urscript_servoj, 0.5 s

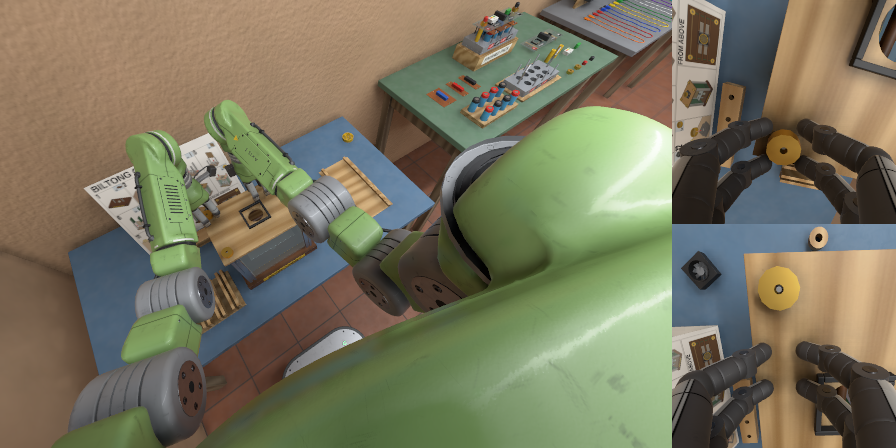R joints -10 22 51 25 139 121 -32, 614 -101 1014, 0 0 -100, -100 -2 0, 20, tips 18 -18 147, 18 18 147, -18 18 147, -18 -18 146. L joints -15 37 11 61 127 138 157, 614 59 1016, 0 0 -100, -97 -25 0, 19, tips 18 18 146, 18 -17 147, -18 -18 146, -18 18 146. Torso joints 845. Base. Camera 86 -36 1673, 39 -27 -88, -56 -83 0
servoj([-0.1791, 0.3795, 0.8921, 0.4368, 2.4191, 2.1075, -0.5591]) # right
rq_move(215) # right
set_thumb([0.018, -0.018, 0.147]) # right
set_index([0.018, 0.018, 0.147]) # right
set_middle([-0.018, 0.018, 0.147]) # right
set_ring([-0.018, -0.018, 0.146]) # right
servoj([-0.2567, 0.6372, 0.1895, 1.0579, 2.2222, 2.4074, 2.7384]) # left
rq_move(216) # left
set_thumb([0.018, 0.018, 0.146]) # left
set_index([0.018, -0.017, 0.147]) # left
set_middle([-0.018, -0.018, 0.146]) # left
set_ring([-0.018, 0.018, 0.146]) # left
set_torso([0.845])
set_base([0.000, 0.000, 0.0000])

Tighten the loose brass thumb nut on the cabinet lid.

servoj([-0.1781, 0.3710, 0.8751, 0.4433, 2.4329, 2.0865, -0.5481]) # right
rq_move(199) # right
set_index([0.018, 0.026, 0.149]) # right
set_middle([-0.018, 0.025, 0.149]) # right
servoj([-0.2551, 0.6503, 0.1621, 1.0567, 2.2408, 2.3815, 2.8640]) # left
rq_move(243) # left
set_thumb([0.018, 0.010, 0.146]) # left
set_index([0.018, -0.012, 0.147]) # left
set_middle([-0.018, -0.012, 0.146]) # left
set_ring([-0.018, 0.010, 0.146]) # left
